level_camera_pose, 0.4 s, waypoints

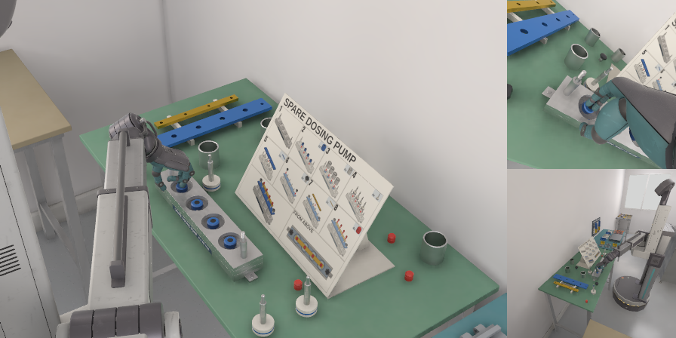R -217 1158 1388, -6 100 -2, 89 6 45, 33, tips 15 23 122, 24 71 123, 6 70 122, -9 31 78, -18 33 69. Base. Camera 1220, -1 63 78, 100 1 0
R446789597494600498589506545033t500500500i500500500m500500500r500500500l500500500 B500500500

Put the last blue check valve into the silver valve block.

R446791596493600497589508545043t500495500i500508500m501510502
